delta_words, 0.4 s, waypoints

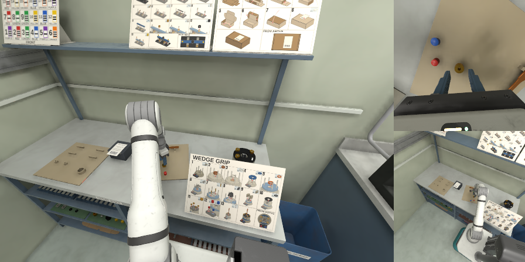R -212 719 676, 1 100 0, -59 1 80, 40. Base. Head -77 36. Camera 780, 0 58 81, 100 0 0

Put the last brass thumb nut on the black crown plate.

R down 35 near 1 B500500500
